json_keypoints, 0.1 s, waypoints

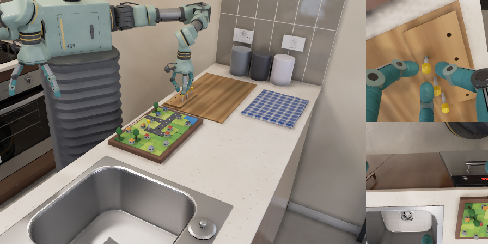R 424 -222 234, 0 0 -100, 0 100 0, 142, tips 0 -82 147, 71 41 147, -71 41 147. L 329 376 76, 0 0 -100, -77 -64 0, 24, tips 0 19 146, 17 -10 147, -17 -10 147. Base. Camera 1512 -333 694, -74 45 -49, 50 87 5
{"right": {"points": [424.2, -222.3, 353.6, 423.9, -303.4, 233.6, 423.9, -141.3, 233.5], "thumb": [0.0, -81.8, 146.7], "index": [70.7, 40.8, 146.7], "middle": [-70.7, 40.8, 146.7]}, "left": {"points": [328.7, 375.8, 196.4, 312.2, 362.1, 76.4, 345.7, 390.0, 76.5], "thumb": [0.0, 19.5, 146.4], "index": [17.4, -10.2, 146.6], "middle": [-16.9, -10.2, 146.7]}, "base": [0.0, 0.0, 0.000]}

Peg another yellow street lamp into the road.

{"right": {"points": [423.9, -223.0, 353.5, 423.7, -304.0, 233.5, 423.7, -141.9, 233.6]}, "left": {"points": [329.7, 376.8, 186.6, 313.5, 363.4, 66.6, 346.4, 390.8, 66.7], "thumb": [0.0, 19.6, 146.4], "index": [16.8, -9.5, 146.7], "middle": [-17.0, -10.4, 146.7]}, "base": [0.0, -0.2, 0.000]}
